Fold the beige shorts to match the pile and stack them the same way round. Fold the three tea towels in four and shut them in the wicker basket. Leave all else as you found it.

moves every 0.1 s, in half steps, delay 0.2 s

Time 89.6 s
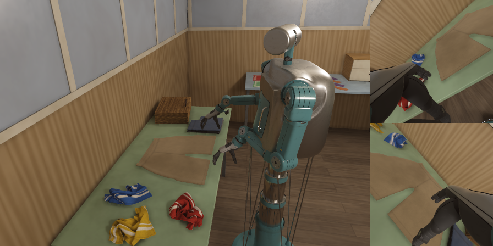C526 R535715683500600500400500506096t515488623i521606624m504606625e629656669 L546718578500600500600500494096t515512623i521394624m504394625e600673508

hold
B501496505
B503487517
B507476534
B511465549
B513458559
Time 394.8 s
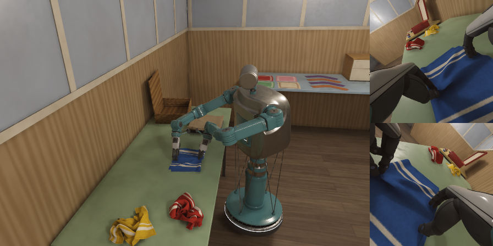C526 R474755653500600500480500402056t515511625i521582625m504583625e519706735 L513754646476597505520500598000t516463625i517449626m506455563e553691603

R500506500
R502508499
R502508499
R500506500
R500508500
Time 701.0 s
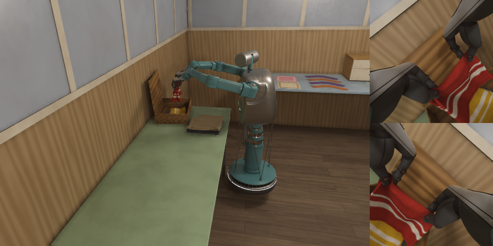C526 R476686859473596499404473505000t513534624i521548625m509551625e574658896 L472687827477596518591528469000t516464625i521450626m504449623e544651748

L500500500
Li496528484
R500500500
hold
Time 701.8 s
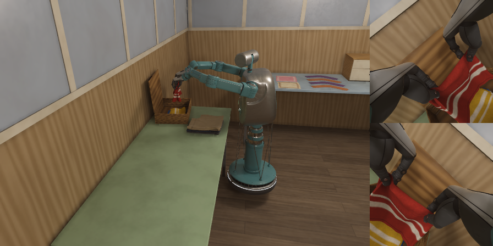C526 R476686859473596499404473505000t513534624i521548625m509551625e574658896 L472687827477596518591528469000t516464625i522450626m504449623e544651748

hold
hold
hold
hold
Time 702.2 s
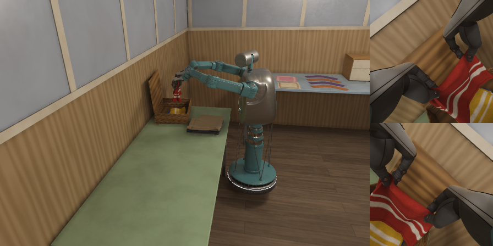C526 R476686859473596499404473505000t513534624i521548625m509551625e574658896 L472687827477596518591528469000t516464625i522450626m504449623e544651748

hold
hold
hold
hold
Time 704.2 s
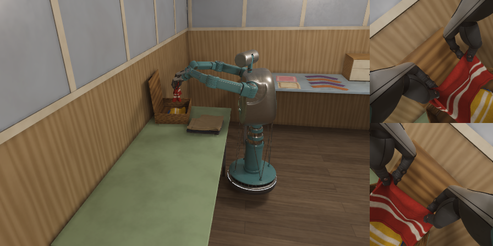C526 R475687859472596499404472505000t513534624i521548625m509551625e574659896 L471687827476595519591528469000t516463625i522450626m504449623e544651748

R474516506501502511500 L473516504501502511500
R473518504501502511500 L471518505501502511500
R474518506501500511500 L471516505501500511500
R474518506501500511500 L471516505501500511500
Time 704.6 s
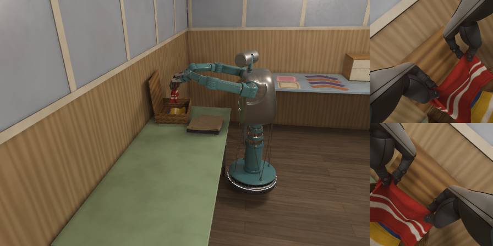C526 R469690860466594500406466506000t513534624i521548625m509551625e573662894 L466690828470594519588535468000t516463625i522450626m504449623e543654750

R474518506503502510500 L472516507503502510500
R474518506503502510500 L473518504503502510500
R475520503501500511500 L475522503501500511500
R476522505501500511500 L476522505502500513500
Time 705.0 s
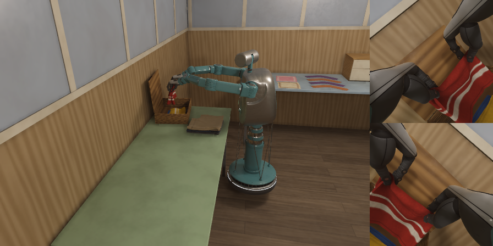C526 R463694861459591501409459506000t513534624i521548625m509551625e571665892 L459694830464591521585541468000t516463625i522449626m504449623e542658753

R478524506502500513500 L478524504502500513500
R479528503502500513500 L479526501501500511500
R481528502501500511500 L479528503501500511500
R481528502503500510500 L479528503502500513500
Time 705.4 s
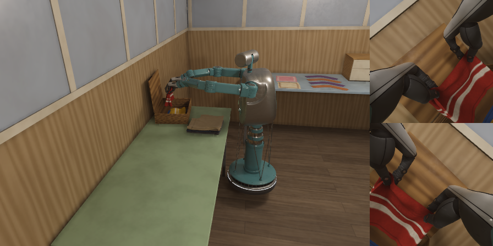C526 R458699862452587502413452506000t513535624i521548625m509552625e570670889 L454699830457587522581548468000t516463625i522449626m504449623e542663756

R481526502502500513500 L481528502503500512500
R481528502502500513500 L481528502503500510500
R479528503501500511500 L481528502501500511500
R482528504501500511500 L481528502502500513500
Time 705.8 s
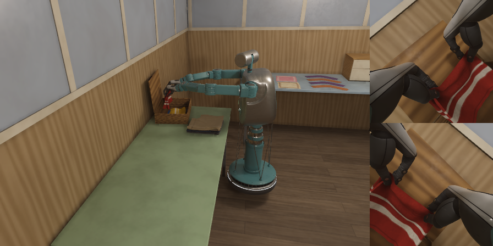C526 R454704863445583503417445505000t514535624i521548625m509552625e569675886 L450704831450583523577555469000t516463625i522449626m504449623e542670758

R486530502503500510500 L485530501503500510500
R486532502502500508500 L487532502502500508500
R489532501501500506500 L491534500501500506500
R496534500500500504500 L494534501500500504500
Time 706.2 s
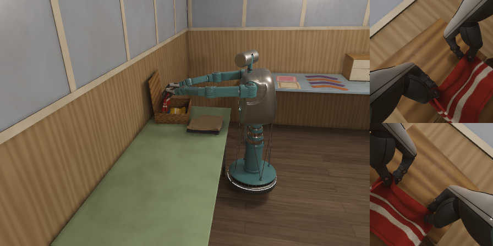C526 R450711863439579503421439504000t514535624i521548625m509552625e568681881 L446711832444579524573561469000t516463625i522449626m504449623e542677762

R498534501502500504500 L496534502500500504500
R498534501 L498534501
R503532501 L504532498500500500500e504512505
R511530499499500498500 L510528497500500496500
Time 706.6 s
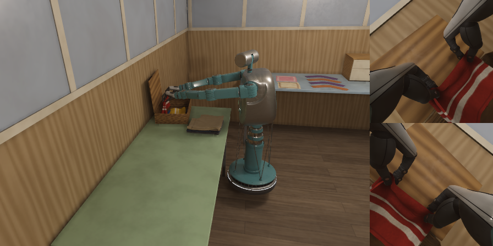C526 R449718863437577504423436504000t514535624i521549625m509552626e568686875 L445718832441577524571563469000t516463625i522449626m504449623e544683765

R519522498498500492500 L519524498498500492500
R523520498497500488500 L525522497497500490500
R525518497498500487500e506492541 L526518494498500487500
R527518496498500487500 L527516496498500486500
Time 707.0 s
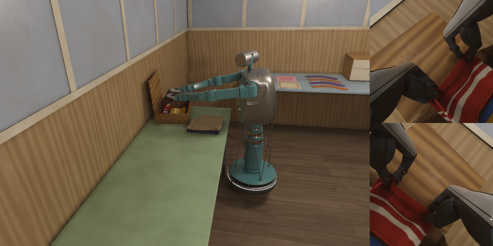C526 R452724863439579503421439504000t514535624i521548625m509552626e569689877 L448724831444580523573561469000t516463625i522449626m504449623e544685765

R530516497498500486500 L527516496498500486500
R530516497498500487500 L527516496498500487500
R530516497498500487500 L529516495498500487500
R527516496498500487500 L529516495497500488500
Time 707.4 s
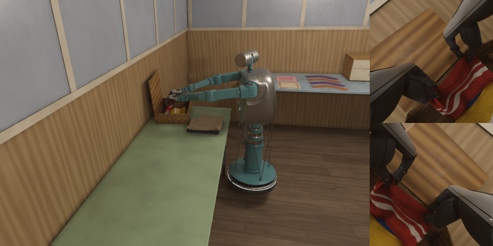C526 R458728862447585502415447505000t514535624i521548625m509552625e571688885 L454728831452585522579553468000t516463625i522449626m504449623e542683759

R527514496498500487500 L527514496497500490500
R530516497498500487500 L527514496499500489500
R530516497498500487500 L529516495498500487500
R528514498499500489500 L529516495498500487500e498488487
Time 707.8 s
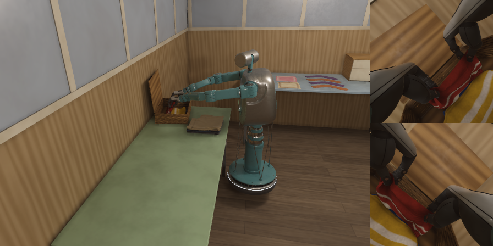C526 R464731861455589501411455506000t513535624i521548625m509552625e572687890 L460731830459589521583546468000t516463625i522449626m504449623e542682755

R527514496499500489500 L529514495498500487500
R529516495497500488500 L529514495498500487500
R530516497497500488500 L529516495497500488500
R528514498498500487500 L527516496497500488500
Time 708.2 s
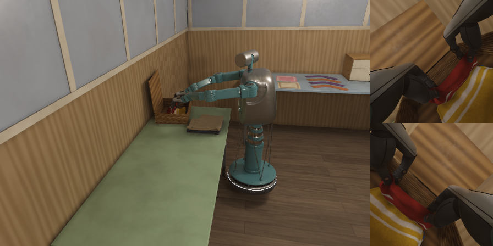C526 R470734860462593501408462506000t513534624i521548625m509552625e574687894 L466734829467592521587538468000t516463625i522449626m504449623e541680752

R528514498498500487500 L529514495499500489500
R529514495498500487500e504490513 L529514495499500489500
R529514495499500489500 L529514495498500487500
R528514498499500489500 L527514496497500488500
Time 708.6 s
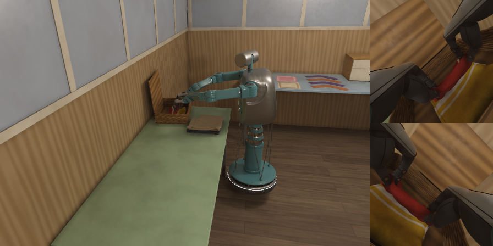C526 R477738860470595499405470507000t513534624i521548625m509551625e575687897 L473738828475595519589531467000t516463625i522449626m504449623e541680749

R523512498497500490500 L523512498497500490500
R516508497498500492500 L516508497499500494500
R508504498 L508504498
hold
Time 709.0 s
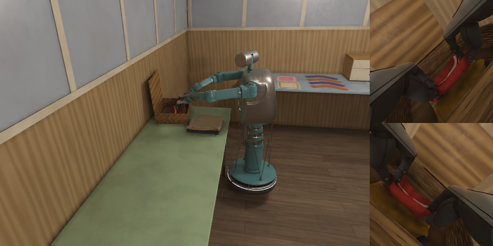C526 R483741859477597498403477507000t513534624i521548625m509551625e576686900 L478741827482597518591523467000t516463625i522449626m504449623e541680747

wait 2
Rt506538481i497475486 L500500500t504461480i496528485m501507496
Rt505528489i498487494m496495496 Lt502473487i498517491m501501498
Rt502505498i500506500m496509500 Lt500496497i499496499m500488501
Rt501488500i500521501m498517500 Lt499514500i500481500m500484502
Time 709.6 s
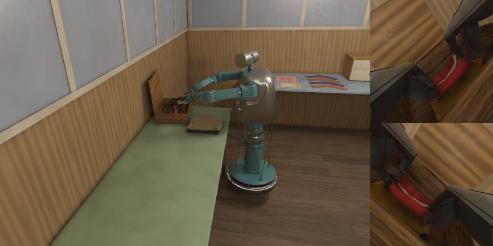C526 R483741859478598498403478507000t513534624i521548625m509551625e576686900 L479741827482597518592523467000t516463625i522449626m504449623e541680747

Rt501484500i496524500m498520500 Lt500518500i501480500m500482502
Rt501483501i498522499 Lt500519501i501480499m500486501
Rt500492500i498510499m499507500 Lt500508500i500491499m500493500
Rt500498500i499503500m500501500 Li500498500
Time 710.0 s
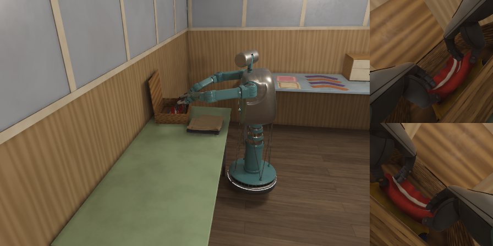C526 R483741859478598498403479507028t515525624i522567625m505569625e576686900 L479741827483597518592523467028t515475624i521432626m504432625e541680747

Rt500501500i500499501m500499500
Lm500501500
R498500501
hold
L498500501499502498500
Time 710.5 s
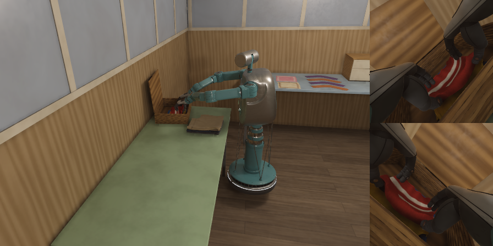C526 R483741859478598498403478507036t515521624i521573626m504572625e576686900 L479741827483597518592523467037t515479624i521428625m504427625e541680747

hold
hold
R498498501
R498498501500498500500
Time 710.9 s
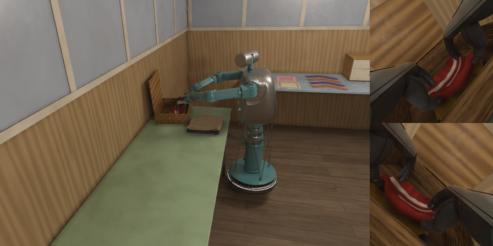C526 R483741859478598498403478507036t515521624i521572626m504572625e576686900 L479741827483597518591522466037t515479624i521428625m504428625e541680747

hold
hold
L497500499
hold
L500500500
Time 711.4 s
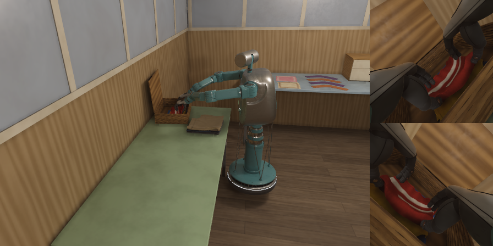C526 R483741859478598498403479506036t515521624i521572626m504572625e576686900 L479741827483597518591522466037t515479624i521428625m504428625e541680747

hold
hold
hold
R502490499 L502490499e499486498
R504480498 L504478500
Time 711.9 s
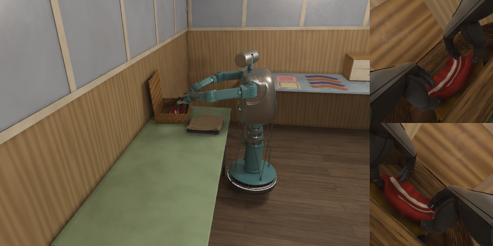C526 R483741859478598498403478506036t515521624i521572626m504572625e576686900 L479741827483597518591522466037t515479624i521428625m504428625e541680747

R505466497 L506464499
R507458497500502500500 L508458498502498499500
R505454497 L504452498501498502500
R502452499501500502500 L502452499502500504500
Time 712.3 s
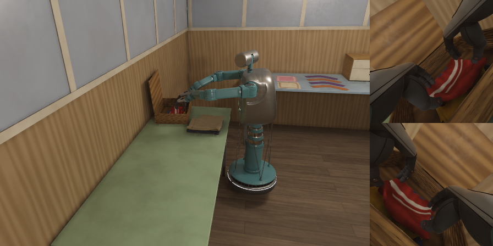C526 R484736859478598498403478507036t515521624i521572626m504572625e576684901 L480736827483597518592522466037t515479624i521428625m504428625e541677746

R501452502502500504500e502472508 L500452500502500504500
R498452501502500504500e504472509 L497452499500500504500
R500456500500500504500e501478506 L495452494500498504500
R499460503500500504500 L490454489500496504500
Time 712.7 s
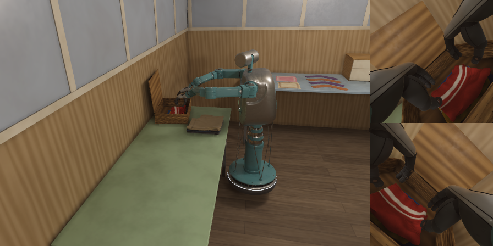C526 R484725859476597499403476507036t515521624i521572626m504572625e577679903 L480725827481596519591525467037t515479624i521428625m504428625e541672744

R500460504503502505500 L489456486499494507500e503470492
R500462504503502505500 L489458486498494510500
R500462504501502506500 L488458484498492510500
R499464503501500506500 L486458485499492507500
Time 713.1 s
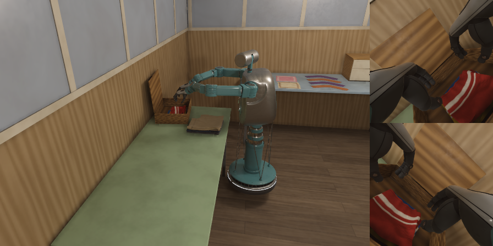C526 R484716859473596500404473507036t515521624i521572626m504572625e577675904 L478715824476595518591529470037t515479624i521428625m504428625e541666742

R499464503501500506500 L485458483499494507500
R502464504503502505500 L485458483499494507500
R502464504503502505500 L485460483497492508500
R499464503501502506500 L486458485498492510500
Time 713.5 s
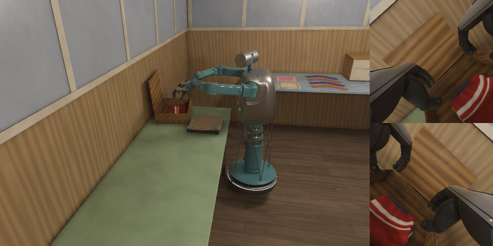C526 R484709860468595501405468508036t515521624i521572626m504572625e578672906 L475706821469594516590534474037t515479624i521428625m504428625e542662740

R498464505501502506500 L486458485500494509500
R500464504503502505500e504480505 L488458484499494507500e505476496
R500464504503502505500e504478505 L487458482499492507500
R500464504501500506500 L486458485500492509500
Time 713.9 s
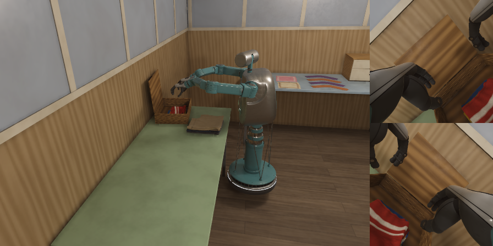C526 R483701861464593502407464509036t515521624i521572626m504572625e579669906 L471697817463592513589539479037t515479624i521428625m504428625e542659739

R500464504501500506500 L485460483498492510500
R502466504503502505500 L485460483497494508500
R501470502503502505500 L489466486498494505500
R498478501 L491476491500496504500
